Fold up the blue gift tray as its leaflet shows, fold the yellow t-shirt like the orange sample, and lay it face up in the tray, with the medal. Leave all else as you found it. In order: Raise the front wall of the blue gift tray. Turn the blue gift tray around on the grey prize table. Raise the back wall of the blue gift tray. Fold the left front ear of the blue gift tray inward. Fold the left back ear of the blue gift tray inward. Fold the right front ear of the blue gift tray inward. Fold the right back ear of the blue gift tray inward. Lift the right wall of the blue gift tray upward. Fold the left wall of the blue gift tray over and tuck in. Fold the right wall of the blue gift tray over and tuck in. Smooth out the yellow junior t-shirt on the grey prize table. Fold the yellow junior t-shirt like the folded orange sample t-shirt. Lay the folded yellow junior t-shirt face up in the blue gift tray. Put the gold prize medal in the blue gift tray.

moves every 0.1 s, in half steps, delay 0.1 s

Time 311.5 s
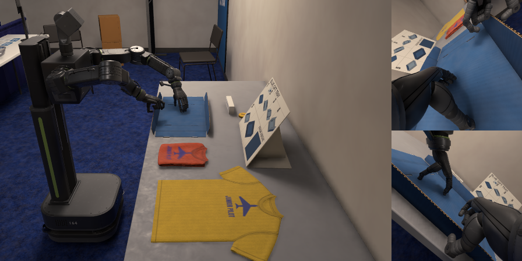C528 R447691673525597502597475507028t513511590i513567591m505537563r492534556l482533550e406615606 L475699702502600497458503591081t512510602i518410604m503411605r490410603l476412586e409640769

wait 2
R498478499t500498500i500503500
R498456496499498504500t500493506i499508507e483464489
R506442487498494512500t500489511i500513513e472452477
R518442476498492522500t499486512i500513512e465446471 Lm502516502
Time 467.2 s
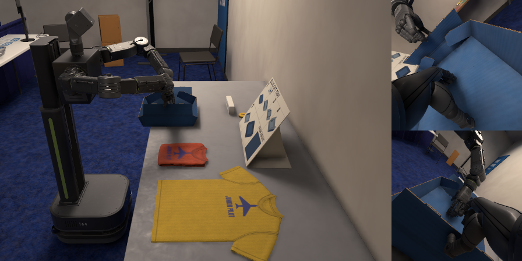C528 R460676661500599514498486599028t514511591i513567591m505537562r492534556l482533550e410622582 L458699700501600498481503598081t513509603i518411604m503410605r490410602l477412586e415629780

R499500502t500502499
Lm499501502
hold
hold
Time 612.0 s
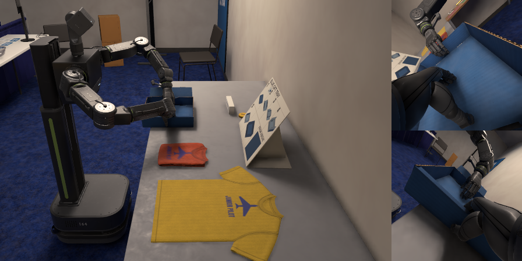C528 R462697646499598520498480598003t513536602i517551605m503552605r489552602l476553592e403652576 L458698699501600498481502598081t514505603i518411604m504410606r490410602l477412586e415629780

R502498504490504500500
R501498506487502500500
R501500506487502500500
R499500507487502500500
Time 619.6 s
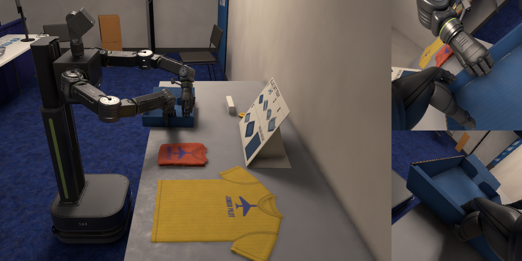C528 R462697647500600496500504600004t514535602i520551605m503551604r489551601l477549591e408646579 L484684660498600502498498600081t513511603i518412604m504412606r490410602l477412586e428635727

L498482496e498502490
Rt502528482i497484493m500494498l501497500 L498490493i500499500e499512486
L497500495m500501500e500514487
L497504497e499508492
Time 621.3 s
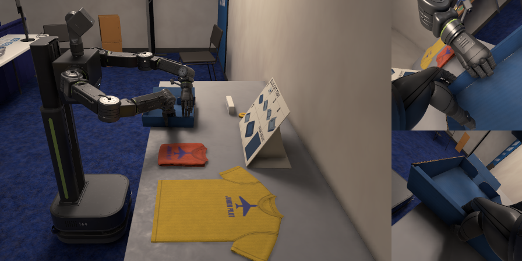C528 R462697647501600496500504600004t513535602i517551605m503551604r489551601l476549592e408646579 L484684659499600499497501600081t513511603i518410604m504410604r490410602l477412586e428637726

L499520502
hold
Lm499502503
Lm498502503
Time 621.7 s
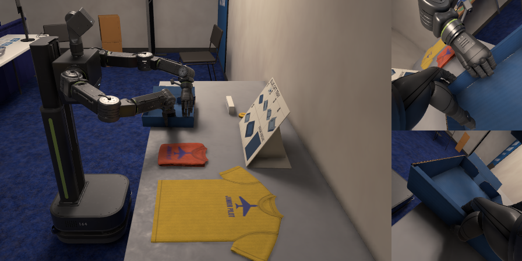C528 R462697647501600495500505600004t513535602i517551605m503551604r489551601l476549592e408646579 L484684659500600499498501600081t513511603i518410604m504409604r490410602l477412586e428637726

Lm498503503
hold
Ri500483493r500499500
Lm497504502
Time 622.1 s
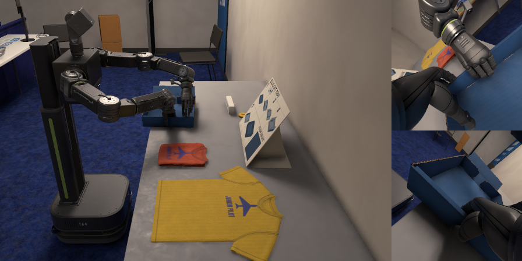C528 R462697647501600496500504600004t513535602i517551605m503551604r489551601l476549592e408646579 L484684659500600498498502600081t513510603i518410604m504409605r490410602l477412586e428637726

hold
hold
R502504501499498502500t501516493i500492497m500497499r500499500l501499499 L496514502t500495501i500510501m499507501r500506500l500504502
R502504501502496501500t500499500i499500500m500499500r500500499l500499500 L499508502509500502500t500489501i500515501m499512500r500511500l500508504
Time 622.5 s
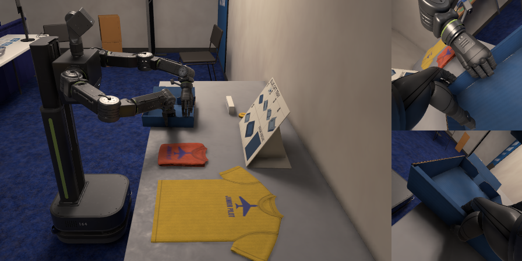C528 R462697647501600495500505600004t513535602i517551605m503551604r489551601l476549592e408646579 L484684659500600498498502600081t513510603i518411604m504410605r490410602l477413586e428637726

R502502501503498503500i500501500m500501500r500501500l500501500 L499500502t500487501i500513501m500513501r500512500l500508504
R500502500504500501500t500499500i500501500m500502500r500502500l500502500 L497492503t499492500i500507500m500514501r500510500l500506503
R500498500504500501500t500499500i500502500m500503500r500503500l500503500 L496486505t499495500i500505500m500513501r500505500l500502501
R497494500506500499500t500498500i500502500m500503500r500503500l500503500 L496484505t500495500i500503500m500503501r500503500l500503501
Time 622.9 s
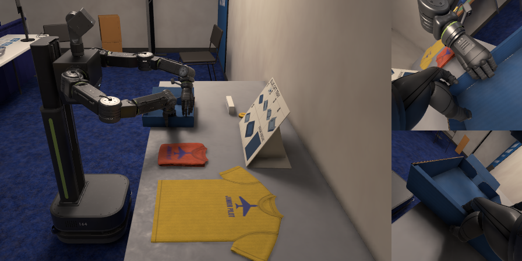C528 R462697647500600497498503600008t513532602i517553605m503553605r489553601l476551592e408646579 L485683659499600500498500600063t513497605i518425605m504419605r490424602l477421590e428637726

Rt499487501i500509500m500508500r500509501l500509500 Lt501482499i500510500m500502500
Rt499481501i500514500m500513500r500514501l500514500 Lt500499500i500500501m500502500l500502501
R499498502t500478502i500517500m501516501r500514501l500520500 L496496502i500498500
Rt500479501i500518500m501518500r500517500l499519499 Li500495500
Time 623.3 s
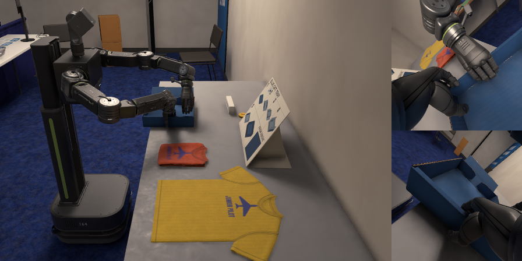C528 R462697647500600500498500600033t512518603i517565605m503564605r489564602l476563592e407647578 L485681659499600502498498600049t513489605i518429606m504425605r490426602l477424591e428635725

Rt500480501i500518500m501519500r500516500l500516496 Lt500504500
Rt500486500i500510500m500513500r500513499l501509496
Ri500505500m500506500r500508500l501507497
R495498503l500504498 L495500503
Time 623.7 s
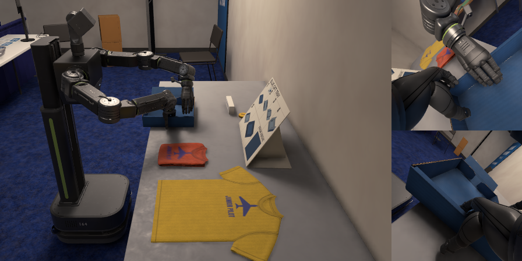C528 R462697647500600500498500600076t513495605i517584605m503585605r489584602l477581589e407647578 L485681659499600502498498600056t512495605i518426605m504426605r490426602l477424591e428635725

Rt500499500 L493500505
R495498503
L495498503
hold
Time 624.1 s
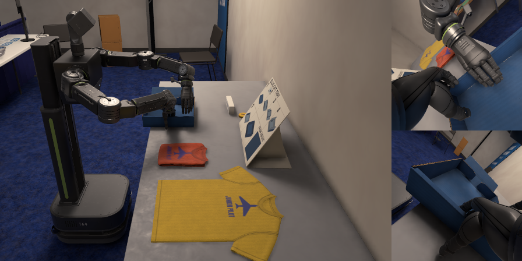C528 R462696647500600500498500600078t513494605i517585606m503584605r489585603l477584588e407647578 L484681659499600502498498600056t512495605i518426605m504426605r490426602l477424591e428635726

hold
R497484500 L493484518498500499500
R497472500 L488470537
R497462500 L485460553497502497500
R497458503 L483462558494502498500
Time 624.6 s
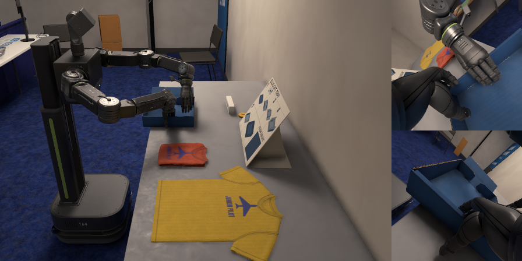C528 R462694647500600500498500600078t513494605i517585606m503584605r489585603l477584588e407645578 L483679662499600502498498600056t513495605i518426605m504426605r490426602l477424591e428633734

R497460503 L483470561
R496460505500502500500 L483480564494500501500e494492576
R495460506 L483486567494500501500e491490573
R494460511500504500500 L482488568494500501500
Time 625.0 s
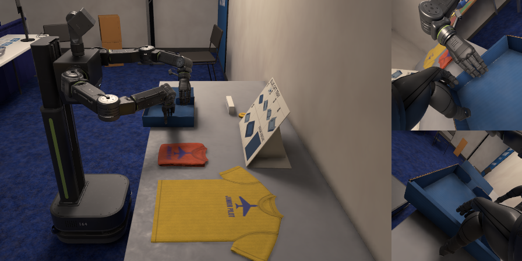C528 R462687647500600500499500600078t513494605i517585606m503584605r489585603l477584588e407642577 L481674672501600499498501600056t513495605i518426605m504426605r490426602l477424591e427631748

R494462511500504500500 L482488568493500502500
R494462513500504500500 L483486567493500502500
R495474519500504500500 L483486567493500502500
R493486528500506500500 L483488567494500501500
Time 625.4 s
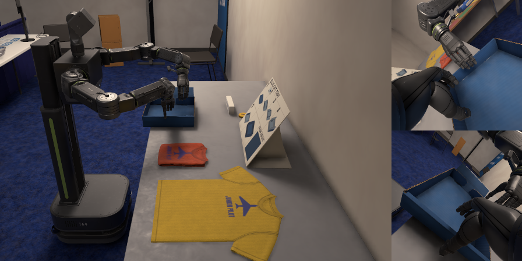C528 R461681648500600500501500600078t513494605i517585606m503584605r489585603l477584588e407641577 L479672682501600495498505600056t513495605i518426605m504426605r490426602l477424591e425630758

R493496536500506500500 L483488567494500501500
R494500539500506500500 L485488568494500501500
R494502539500506500500 L485488568494500501500e478504552
R494502539500506500500 L483488567494500501500e476502550
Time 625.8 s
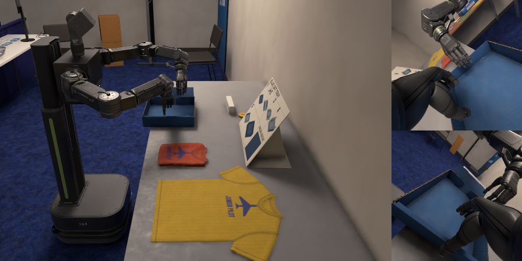C528 R460680655500600500505500600078t513494605i517585606m503584605r489585603l477584588e409640580 L476670695501600491498509600056t513495605i518426605m504426605r490426602l477424591e420632771

R492502540500506500500 L482488566494500501500e473500548
R492504540e516498518 L482488566494502501500e473506545
R494504539501506498500 L483492567492500501500e473510545
R494502539501506498500 L485494565492500501500
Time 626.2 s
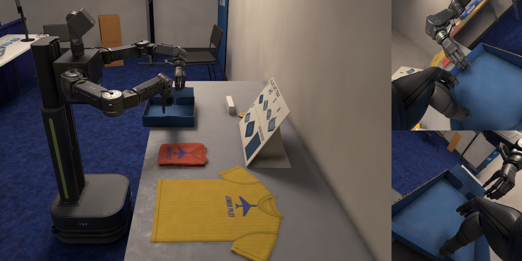C528 R459680661500600499508501600078t513494605i517585606m503584605r489585603l477584588e411641582 L473668705501599488498512599056t513495605i518426605m504426605r490426602l477424591e416632778

R494504539500506500500 L485502568492500501500
R494504539500506500500 L483504567492500501500
R494514532 L485504568490500500500
R495524525501504498500 L483502567490500500500
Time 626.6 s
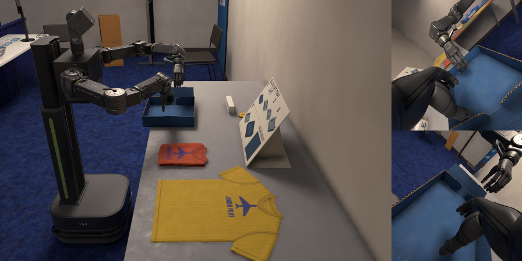C528 R459681668500600499512501599078t513494605i517585606m503584605r489585603l477584588e414639586 L471668718501598482498518598056t513495605i518426605m504426605r490426602l477424591e409635789

R497532519500504500500 L483502567490500500500
R499532517 L483502567490500502500
R499532517500504500500 L483504567490500502500e467508530
R497534516 L485504565490502500500e471508525
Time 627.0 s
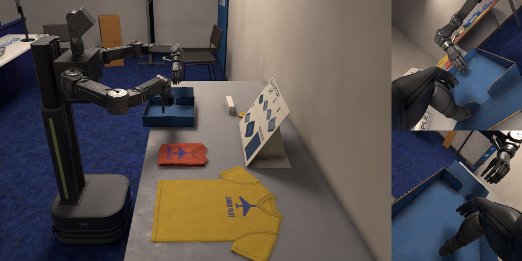C528 R458686671499600499514501599078t513494605i517585606m503584605r489585603l477584588e415641587 L468668728501597476498524597056t513495605i518426605m504426605r490426602l477424591e404637793

R497536513 L485504565490502500500e472504524
R498536506501502498500 L485504565490500500500e471508523
R497538503 L483504567492500501500
R497534500 L484502563492500501500
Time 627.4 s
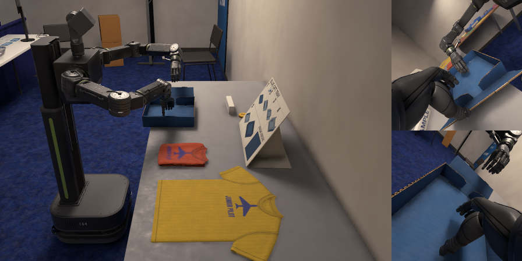C528 R458692674499600500515501599078t513494605i517585606m503584605r489585603l477584588e416645589 L466669740501595470499530595056t513495605i518426605m504426605r490426602l477424591e398638798

R498526499 L488502542
R498512499500500500500 L493500520497500500500
hold
hold
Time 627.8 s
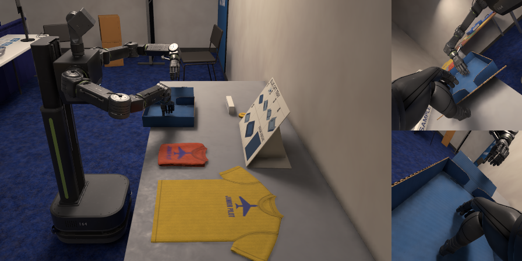C528 R458697674500600500515500599078t513494605i517585606m503584605r489585603l477584588e416647589 L464670748501594466499534594056t513495605i518426605m504426605r490426602l477424591e394639801

hold
hold
hold
R498498496 L501500496
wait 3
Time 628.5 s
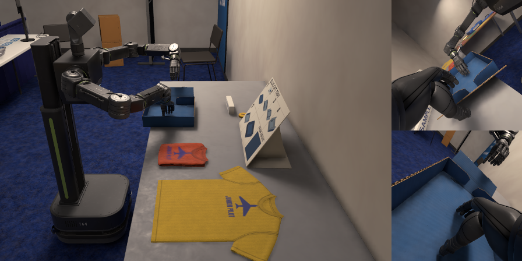C528 R458697674500600500515500599078t513494605i517585606m503584605r489585603l477584588e416647589 L464670748501594466499534594056t513495605i518426605m504426605r490426602l477424591e395639801

L497498497
hold
R498500499
R498504499
R498510499
R498514499
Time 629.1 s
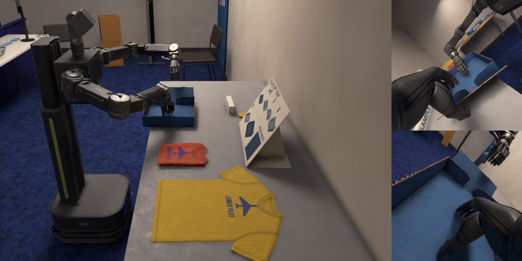C528 R458697674500600500515500599078t513494605i517585606m503584605r489585603l477584588e416647589 L464670748501594466498534594056t513495605i518426605m504426605r490426602l477424591e395639801

R498516499
R498518499
R498520499
R498522499
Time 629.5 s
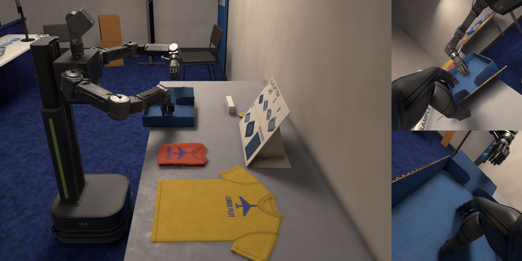C528 R458698674501600501515499599078t512494604i517585606m504584604r489585603l477584588e415648589 L464670748501594466499534594056t513495605i518426605m504426605r490426602l477424591e395639801

Ri501500500m500501502
R498522496
R498524496
Ri500500499m499502502
hold
Rt500502500m499503503
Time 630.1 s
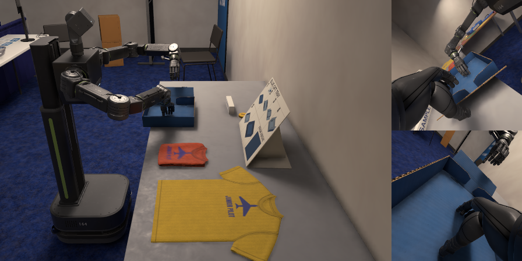C528 R458699674501600502515498599078t513493604i518584605m504584604r489585603l477584588e415649589 L464670748501594466499534594056t513495605i518426605m504426605r490426602l477424591e395640801

hold
hold
Ri500500501
hold
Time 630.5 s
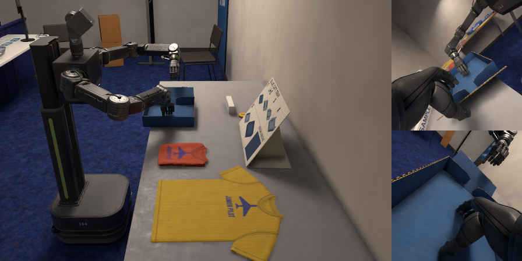C528 R458698674501600502515498599078t512493604i518584605m504584605r489585603l477584588e415649589 L464670748501594466499534594056t513495605i518426605m504426605r490426602l477424591e395640801

Rt500502501m499503503 L502502501
Rt500503501 L498512509496500502500
L495528519492502501500
Rm499504502 L493540528489502501500
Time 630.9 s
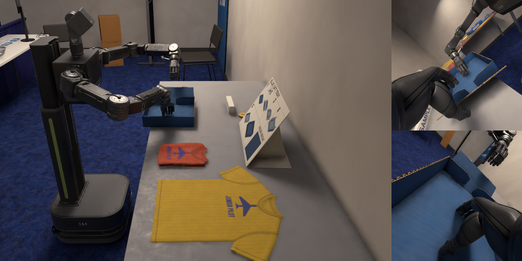C528 R458698674501600503515497599078t513494604i518585606m504584606r489585603l477584588e415649589 L464671748501594465498535594056t513495605i518426605m504426605r490426602l477424591e394641801

L494544529489504501500
L496548520492502501500
L498550509494502501500
L500552500
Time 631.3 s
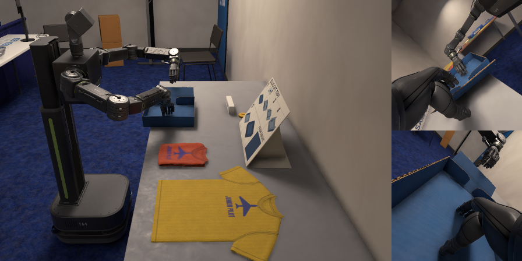C528 R458698674501600503515497599078t513494604i518584606m504584606r489585603l477584588e415649589 L463678752500591459500541591056t513495605i518426605m504426605r490426602l477424591e393645801

Rm499505501 L499552494497500500500
R498524499 L500540487e503508497
Rm498505501 L501526480
L500508474
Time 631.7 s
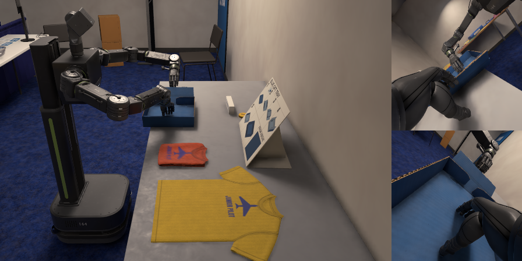C528 R458698674501600503515497599078t513494604i518584606m504584606r489585603l477584588e415649589 L462686752500591458500542591056t513495605i518426605m504426605r490426602l477424591e394647800

Rt501503501 L501502470
Rt501503501 L500498466m499497501
L501494464
R500526497m499507501 L501494462m499494501
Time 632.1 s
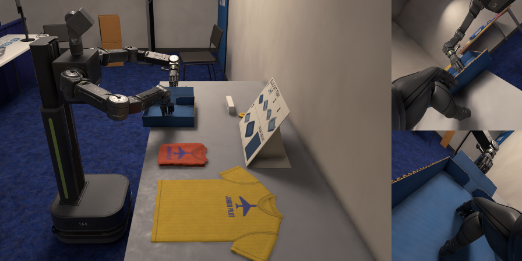C528 R458698674501600503515497599078t512493604i518584606m503583605r489585603l477584588e415649589 L462685749501590456500544590054t513495605i518426605m504431604r490426602l477424591e394647801

Rm500508501 L502494460
L502496463m499495501
L501484470
Rm499507501 L500482472
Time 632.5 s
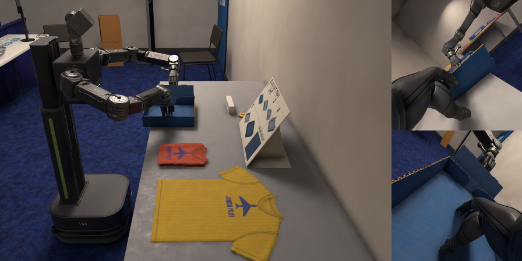C528 R458698674501600502515498599077t513495605i518584606m504584605r489585603l477584588e415649589 L462683742500590457500543590057t513495605i518426605m503425605r490426602l477424591e395646800

L500482472503500500500m500499500
R498524499 L501484470504500501500m501500500
L501486470506500499500m501501500
L501488470506500499500
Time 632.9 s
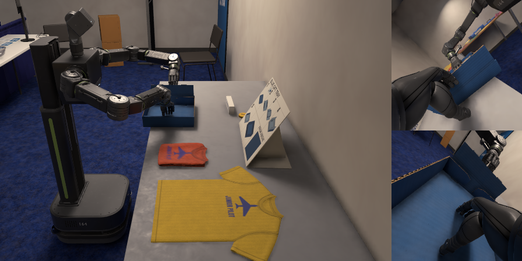C528 R458698674501600502515498599077t513495605i518584606m504585605r489585603l477584588e415649589 L462680737499591459500541591057t512495605i518426605m503425606r490426602l477424591e396645799

L500488469508500499500
Rt500501500 L500488469
Rm498507500 L500490469506500499500
Rt500501500 L500492469506500499500e512490492
